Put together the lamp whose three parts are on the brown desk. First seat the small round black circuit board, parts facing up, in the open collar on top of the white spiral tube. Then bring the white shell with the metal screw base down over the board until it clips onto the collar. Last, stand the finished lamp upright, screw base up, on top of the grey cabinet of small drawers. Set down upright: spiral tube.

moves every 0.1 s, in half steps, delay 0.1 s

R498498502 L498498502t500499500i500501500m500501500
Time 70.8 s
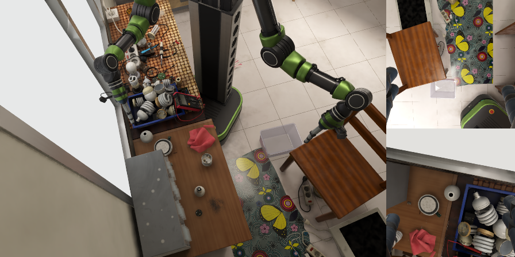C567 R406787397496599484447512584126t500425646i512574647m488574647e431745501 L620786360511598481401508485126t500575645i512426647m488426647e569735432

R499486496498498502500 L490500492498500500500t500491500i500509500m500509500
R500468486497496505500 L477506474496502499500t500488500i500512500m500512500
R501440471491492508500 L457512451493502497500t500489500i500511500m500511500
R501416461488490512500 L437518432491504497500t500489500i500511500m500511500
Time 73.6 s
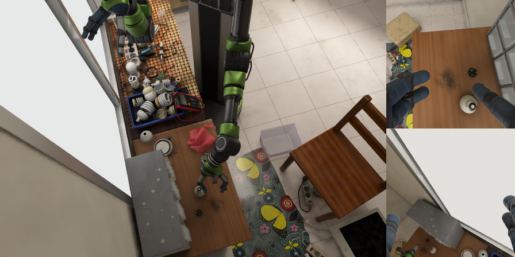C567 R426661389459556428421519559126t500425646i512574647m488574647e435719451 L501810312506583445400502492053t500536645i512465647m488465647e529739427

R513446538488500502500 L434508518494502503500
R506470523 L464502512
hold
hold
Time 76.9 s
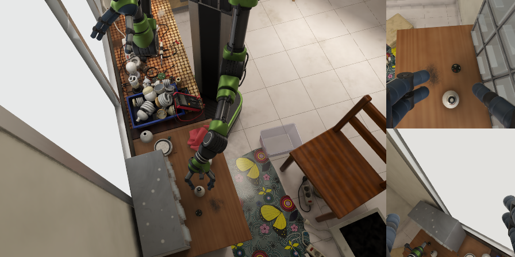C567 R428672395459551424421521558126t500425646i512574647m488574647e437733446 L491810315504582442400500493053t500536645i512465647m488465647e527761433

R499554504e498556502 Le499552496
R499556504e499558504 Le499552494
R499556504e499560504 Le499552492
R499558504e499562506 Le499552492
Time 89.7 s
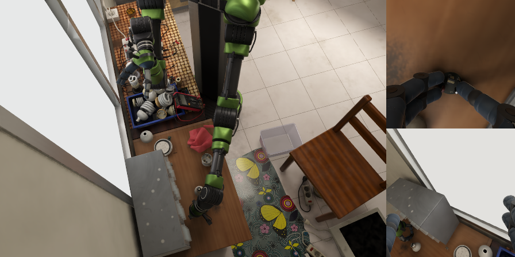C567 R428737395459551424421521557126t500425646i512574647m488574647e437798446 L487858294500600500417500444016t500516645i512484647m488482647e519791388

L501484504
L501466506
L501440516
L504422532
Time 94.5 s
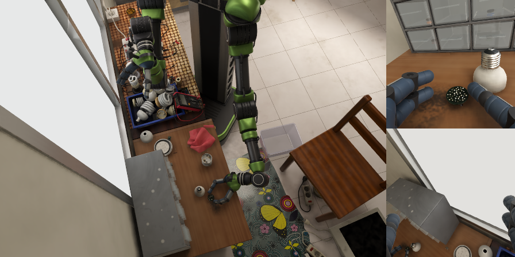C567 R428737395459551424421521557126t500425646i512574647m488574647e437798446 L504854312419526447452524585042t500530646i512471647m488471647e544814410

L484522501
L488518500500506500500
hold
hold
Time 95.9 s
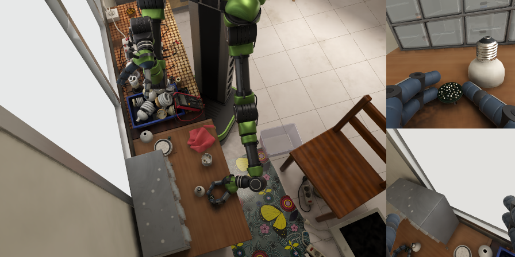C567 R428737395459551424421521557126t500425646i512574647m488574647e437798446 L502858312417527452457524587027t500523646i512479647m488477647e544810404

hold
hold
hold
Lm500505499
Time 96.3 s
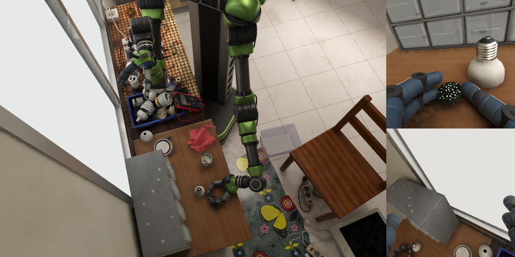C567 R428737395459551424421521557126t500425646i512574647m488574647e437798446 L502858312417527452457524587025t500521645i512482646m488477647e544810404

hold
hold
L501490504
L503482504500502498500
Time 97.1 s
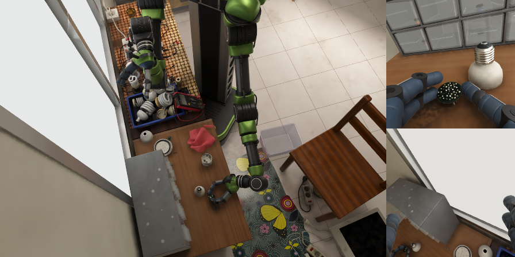C567 R428737395459551424421521558126t500425646i512574647m488574647e437798446 L503855312416528454463532587024t500521645i512482646m488477647e544811405

L505480503438538450500
L505482503430542445500
L505484503427546442500
L503484506424548438500
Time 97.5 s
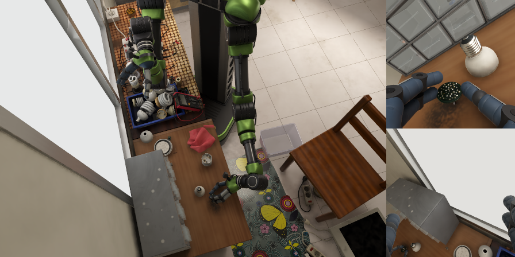C567 R428737395459551424421521558126t500425646i512574647m488574647e437798446 L504852312416536460494568574024t500521645i512482646m488477647e542812407

L505484505424548438500
L505486507422546438500
L505486507422546438500
L506488509422546438500
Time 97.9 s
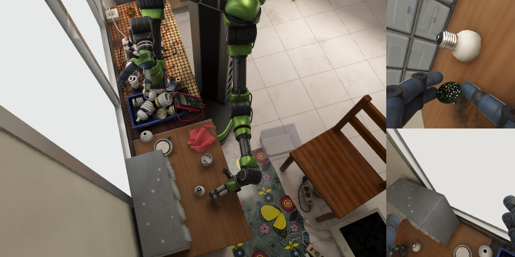C567 R428737395459551424421521558126t500425646i512574647m488574647e437798446 L505850313420548464537587533024t500521645i512482646m488477647e538816412

L506492511424548438500
L506496511424548438500
L504500511422546438500
L502504510423546440500
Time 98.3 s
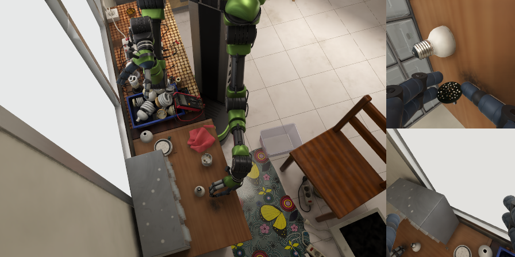C567 R428737395459551424421521558126t500425646i512574647m488574647e437798446 L506849314429559462568571481024t500521645i512482646m488478647e535822422

L502506510427544444500
L501510508434540449500
L499516506446530459500
L499522506460522470500
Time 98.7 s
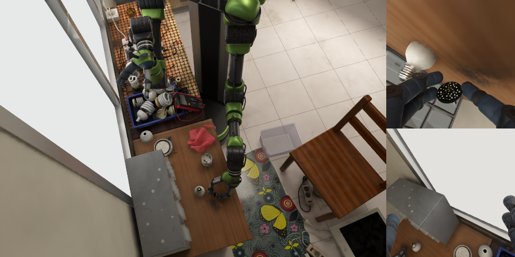C567 R428737395459551424421521558126t500425646i512574647m488574647e437798446 L507851315437562454574531441024t500521645i512482646m488478647e533827435

L499526504477512482500
L501528504488506492500
L500524502
L500516502
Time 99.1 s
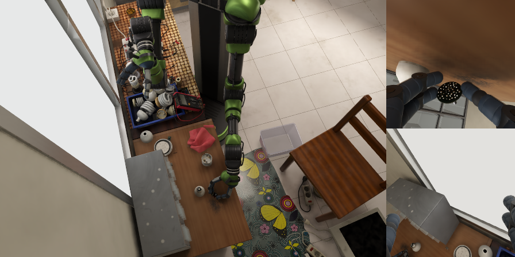C567 R428737395459551424421521557126t500425646i512574647m488574647e437798446 L507856315440562450572514432024t500521645i512482646m488478647e533829441

hold
hold
hold
Lt500499500m500503499
Lt500501500m500501500
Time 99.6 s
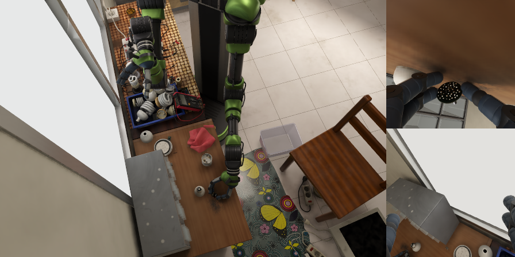C567 R428737395459551424421522557126t500425646i512574647m488574647e437798446 L507857315440562450572514432024t500521645i512482646m488478647e533829441

Lt500502500i500498500m500498500
Lt500503500i500497500m500497500
Lt500504500i500495500m500495500
Lt500507500i500488501m500492500
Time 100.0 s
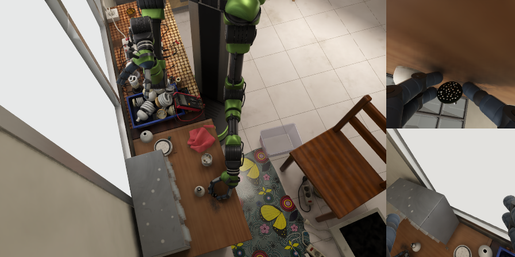C567 R428737395459551424421521557126t500425646i512574647m488574647e437798446 L507857315440562450572514432027t500524645i512482646m488476647e533829441

Lt500508500i500484501
Li500484501
Lt500505500i500492500
Lt500504500i500499500
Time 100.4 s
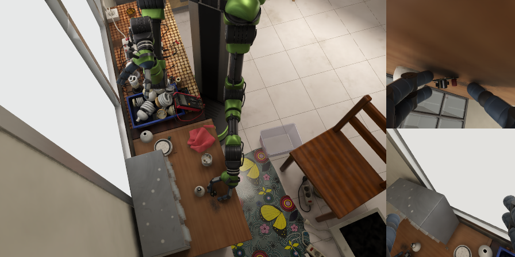C567 R428737395459551424421521557126t500425646i512574647m488574647e437798446 L507857315440562450572514432045t500530645i512468647m488469647e533829441

Li500503500
Lt500503500
L500496502
L501496504
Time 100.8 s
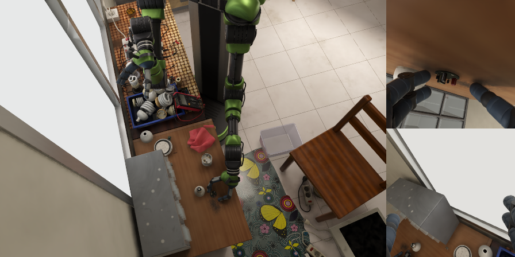C567 R428737395459551424421522557126t500425646i512574647m488574647e437798446 L507857315440562450572514432048t500533645i512467647m488468647e533829441

L505494507
L508494511t500499500
L510488512
L512480512505498503500
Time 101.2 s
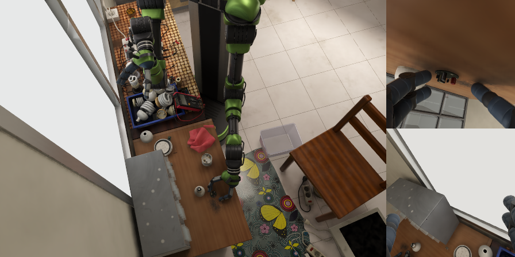C567 R428737395459551424421521557126t500425646i512574647m488574647e437798446 L508857316440562450572514432049t500535645i512468647m488468647e533829442

L512470512512494510500t500499500
L514464512520486523500
L514462510532474541500
L512460508541460560500
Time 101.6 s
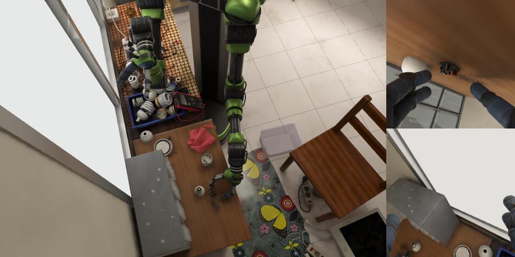C567 R428737395459551424421522557126t500425646i512574647m488574647e437798446 L510852318437561451574525437048t500534645i512468647m488468647e534829442

L509466505545448573500
L505476505548438579500
L501484504551430580500
L498488502554424578500
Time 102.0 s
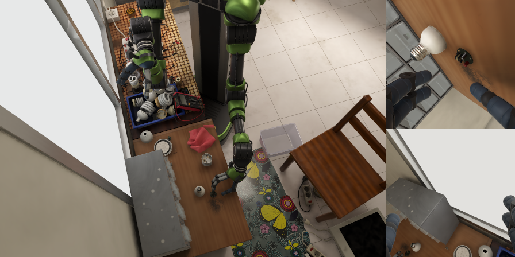C567 R428737395459551424421521557126t500425646i512574647m488574647e437798446 L511847318431547445568568472048t500533645i512468647m488468647e535828438

L496488503555420574500
L494490501559418569500
L492492499560416565500
L489494498563414560500
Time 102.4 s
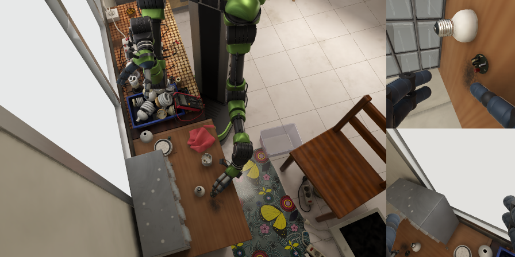C567 R428737395459551424421521558126t500425646i512574647m488574647e437798446 L511845318442540429534591524048t500533645i512468647m488468647e535828438

L489498498567412555500
L489498498570412551500
L489500498573412544500
L489500496578412537500
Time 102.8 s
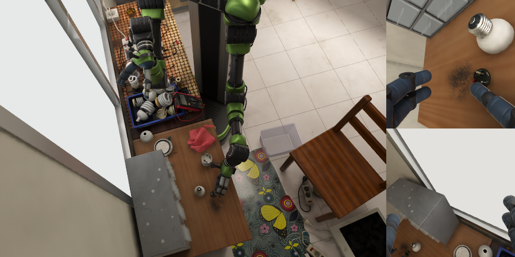C567 R428737395459551424421521558126t500425646i512574647m488574647e437798446 L509845317466554423483577562048t500533645i512468647m488468647e534827433

L489500496581412533500
L491500495584414526500
L493500495585416522500
L493500495586420515500
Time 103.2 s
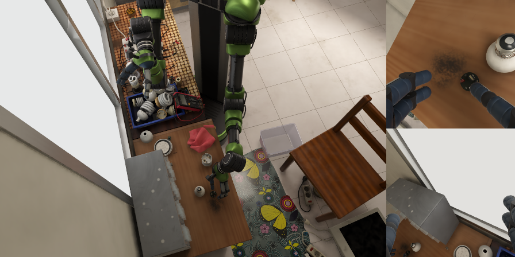C567 R428737395459551424421521558126t500425646i512574647m488574647e437798446 L508847316488582444438538568048t500533645i512468647m488468647e532821420

L493502495581428510500
L493506497574440503500
L494510499559454502500
L494510501540468499500
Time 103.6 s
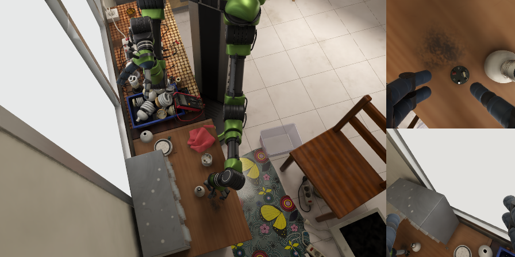C567 R428737395459551424421521557126t500425646i512574647m488574647e437798446 L507848316499599485412506548048t500533645i512468647m488468647e530809403

L496506501524480500500
L498502502
hold
hold
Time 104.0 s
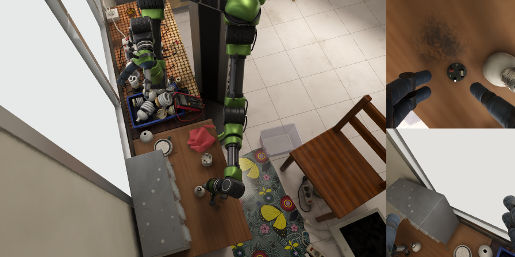C567 R428737395459551424421521557126t500425646i512574647m488574647e437798446 L507850316500600500407500538048t500533645i512468647m488468647e529802396

hold
L496502501500482500500t500495500i500505500m500506500
L492504501500466500500
L490506500500448500500t500495500i500505500
L490508500500440500500t500498500i500502500
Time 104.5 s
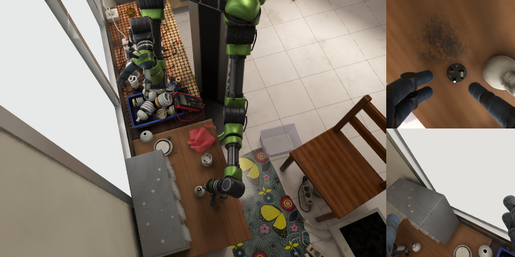C567 R428737395459551424421521557126t500425646i512574647m488574647e437798446 L507851316500600500405500530042t500530645i512471647m488472647e530803397

L490510502500436500500t500496499i500503499m500503499
L492512501500434500500t500498500i500501500m500502500
L494512501498434500500t500499500m500500499
L496514501498438500500m500499500
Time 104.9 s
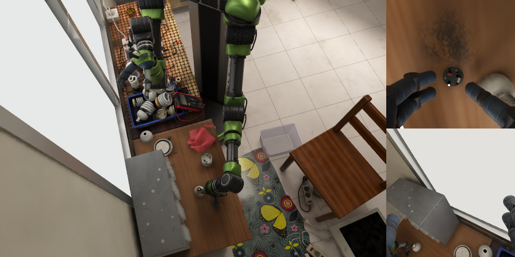C567 R428737395459551424421521558126t500425646i512574647m488574647e437798446 L505852315500600501400500495035t500527645i512474646m488475647e529808402

L496514501498454500500
L496516503500472500500
L496512501
hold
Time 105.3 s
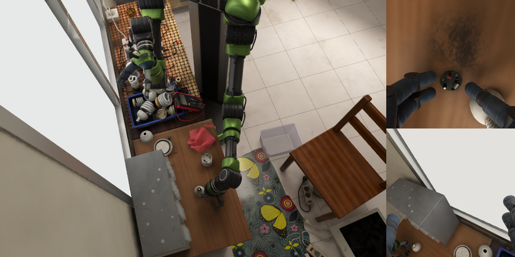C567 R428737395459551424421521557126t500425646i512574647m488574647e437798446 L505855315500600500406500466035t500527645i512474647m488474646e529812406

hold
hold
hold
L499502504498512500500t500495500i500505500m500505500
L497508507498522498500
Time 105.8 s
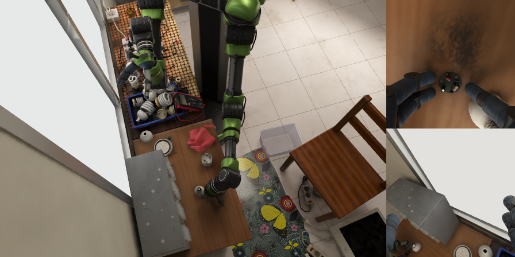C567 R428737395459551424421521557126t500425646i512574647m488574647e437798446 L504856315500600501407500464035t500527645i512474647m488474646e529812407

L497506507498522498500i500505500
Lt500495500i500505500m500505500
L498500502t500496500i500505500m500505500
Lt500496500i500505500
